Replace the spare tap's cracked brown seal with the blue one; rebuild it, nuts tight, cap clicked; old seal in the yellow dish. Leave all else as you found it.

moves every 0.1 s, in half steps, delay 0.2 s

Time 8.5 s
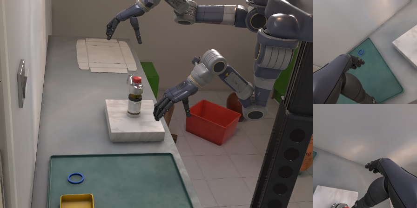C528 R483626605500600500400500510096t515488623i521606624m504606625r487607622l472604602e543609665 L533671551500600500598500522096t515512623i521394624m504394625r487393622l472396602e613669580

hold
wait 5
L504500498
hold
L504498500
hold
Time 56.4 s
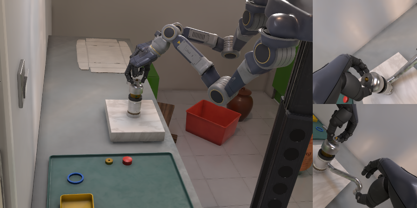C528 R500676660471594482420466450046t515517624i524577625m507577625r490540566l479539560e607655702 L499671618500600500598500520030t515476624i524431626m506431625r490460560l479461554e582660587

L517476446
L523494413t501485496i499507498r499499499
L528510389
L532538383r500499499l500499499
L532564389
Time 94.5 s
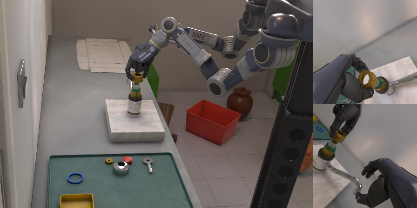C528 R500676660471594482420466450046t515517624i524577625m507577625r490540566l479539560e607655702 L499665617500600500590500544042t515481624i524425625m506424625r490457556l478458551e581655593

L463496409500506500500e482510477
L457518395502508499500e484520467
L456536393500508500500e485526459
L457554396500508500500e489530453
L459564400501510502500e495528452
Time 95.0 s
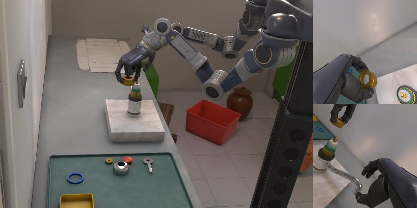C528 R500676660471594482420466450046t515517624i524577625m507577625r490540566l479539560e607655702 L489664596501600500592499539042t515481624i524425625m506424625r490457556l478458551e576656588

L460568402501508502500
L460570404501508502500
L460570404500508500500
L460570402500508500500
L460570402501508502500
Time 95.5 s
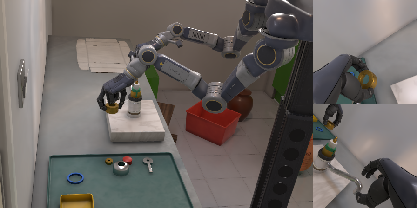C528 R500676660471594482420466450046t515517624i524577625m507577625r490540566l479539560e607655702 L478682569501600500595499531042t515481624i524425625m506424625r490457556l478458551e574663576

L460570404501508502500
L463566409501508502500
L466560417499508503500
L475552439
L485546463500504500500
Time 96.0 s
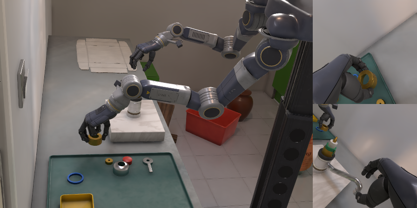C528 R500676660471594482420466450046t515517624i524577625m507577625r490540566l479539560e608655702 L466701543501600500597499524042t515481624i524425625m506424625r490457556l478458551e568664565

L493550483
L497556493
L502548499
L502532499499502503500t501485497i500507499m500508498
L502514499499500503500t500495499i500502499m500503499
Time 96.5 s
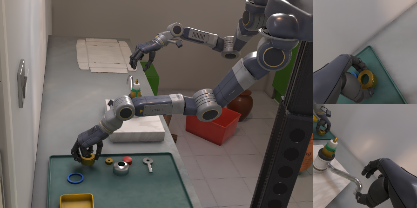C528 R500676660471594482420466450046t515517624i524577625m507577625r490540566l479539560e608655702 L463716536501600500598499521042t515481624i524425625m506424625r490457556l478458551e564663559

Lt500501500i500499500m500499500
Lt500502500i500498500m500498500
Lt500503500i500497500m500497500
L502500499t500504500i500496500m500496500
Lt500504500r500502504l500501504
L502496499r500501504l500501503
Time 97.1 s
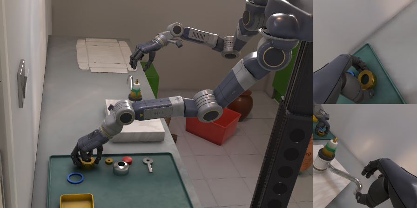C528 R500676660471594482420466450046t515517624i524577625m507577625r490540566l479539560e608655702 L463719536500600500598500521047t514484624i524422625m506422626r490457556l478458551e565664558

L502480499r500502507l501502505
L503460501l500500503e494494511
L506438510500506500500r500500504l500500503
L514420523500516500500r500500502l500500502
L524418548500538500500r500500502
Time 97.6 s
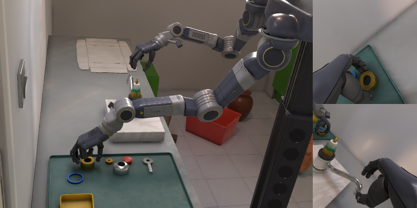C528 R500676660471594482420466450046t515517624i524577625m507577625r490540566l479539560e608655702 L463714536500600500598500521054t514488624i524419625m506419626r490460563l478460556e565663560

L534424572502560499500t501503500i500496500m500497500l501500501
L540428587501572497500r500500501l501500501
L544430592501576497500
L546430596502576499500l500501501
L544430597502578499500t500501500
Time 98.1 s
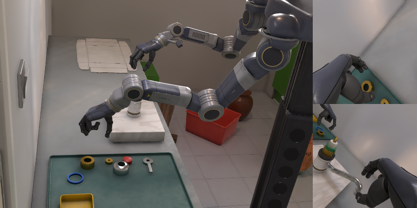C528 R500676660471594482420466450046t515517624i524577625m507577625r490540566l479539560e608655702 L470695551500600500598500481059t515490624i524416625m506416626r490460566l479460558e567664562

L544428597502578499500e469474519
L545428594502576499500
L547430598502576499500
L545436598499578498500
L546448600499580498500
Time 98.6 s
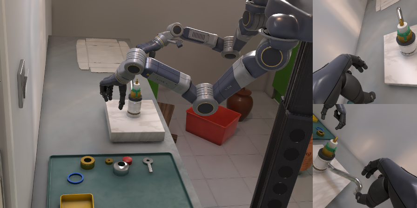C528 R500676660471594482420466450046t515517624i524577625m507577625r490540566l479539560e607655702 L481676577499600500561500421061t515491624i524415625m506416626r490460566l478461559e561660565

L549462603502578499500
L548482601502574499500
L545498594501568497500
L536506572501550497500
L523508547502532499500
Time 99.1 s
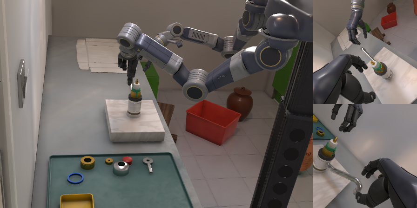C528 R500676660471594482420466450046t515517624i524577625m507577625r490540566l479539560e607655702 L495664608500600499487499401061t515491624i524415625m506416626r490460566l478461559e553647574

L513506521502516499500
L506500504
hold
hold
L502516499
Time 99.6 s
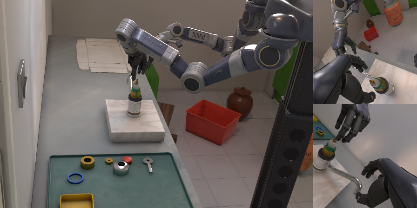C528 R500676660471594482420466450046t515517624i524577625m507577625r490540566l479539560e607655702 L499665617500600500466500406061t515491624i524415625m506416626r490460566l478461559e552645576

L502536499
L503558497e514518497
L502572495e517522495
L501576497501500502500
L501570497t500495500i500504500m500504500
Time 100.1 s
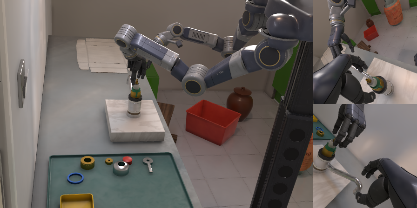C528 R500676660471594482420466450046t515517624i524577625m507577625r490540566l479539560e607655702 L499673617501600500466500406061t515491624i524415625m506416626r490460566l478461559e554648575

L503552497t500494500i500510500m500505500
L504532498i500505500m500505500
L504514498t500496500m500505500
L503508497t500494500i499504500m500503499
Lt501478496i499512498m500510497r500500498l501499498
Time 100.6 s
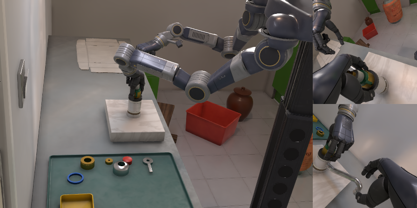C528 R500676660471594482420466450046t515517624i524577625m507577625r490540566l479539560e607655702 L499689618500600500466500406052t515487624i524421625m506420626r490460566l478461559e557652573

Lt503464491i498519497m500517495r500500497
Lt504460488i498521496m500519495r500500497l501500497
Lt504460487i498522495m500520494r500500497l500500498
L503500497500496500500r500500497l500500498
L503500497500476500500t504461488r500500497l500499498
